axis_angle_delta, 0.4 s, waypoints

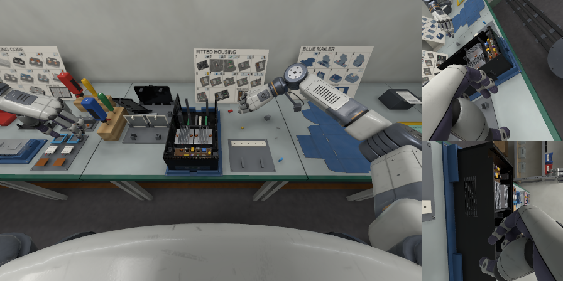R 608 -143 176, 47 39 -79, -63 77 1, 12, tips 15 27 125, 15 66 125, 6 44 75, -10 40 66, -22 39 59. L 389 430 278, 1 0 -100, -9 100 0, 54, tips 15 -12 124, 24 -81 126, 6 -82 126, -10 -40 66, -21 -39 59. Base. Head 0 54. Camera 123 0 614, 58 0 -81, 0 -100 0

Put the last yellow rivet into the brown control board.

right position: 3.0 -3.0 -6.0; rotation: 0.54 -0.78 -0.31 13.9; thumb: 0.0 0.0 0.0; index: -0.1 0.1 0.0; middle: 0.0 0.0 0.0; ring: 0.0 0.0 0.0; little: 0.0 0.0 0.0
left position: -0.1 0.1 -0.1; rotation: -0.35 -0.61 -0.71 0.3; gripper: 5.5; thumb: 0.0 0.0 0.0; index: 0.0 -0.1 0.0; middle: 0.0 0.0 0.0; ring: 0.0 0.0 0.0; little: 0.0 0.0 0.0
base: 0.0 0.1 0.0
head: -0.4 -0.7
